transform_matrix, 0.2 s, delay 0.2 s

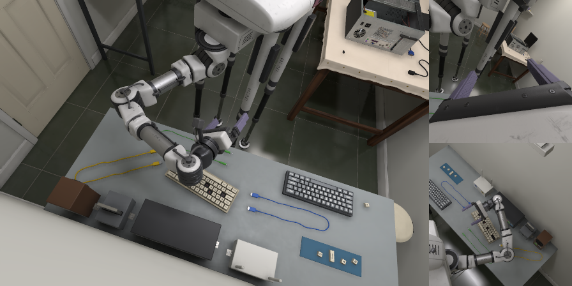R 433 247 333, -96 -17 -20, -26 66 70, 110. Base. Camera 796 427 945, -39 -23 -89, -66 74 10
matrix: -0.011 -0.263 -0.965 0.433 -0.731 0.660 -0.172 0.247 0.682 0.703 -0.200 0.333; gripper: 0.110
base: 0.000 0.000 0.000

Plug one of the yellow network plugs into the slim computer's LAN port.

matrix: -0.367 -0.030 -0.930 0.529 -0.440 0.886 0.145 0.209 0.820 0.462 -0.338 0.250
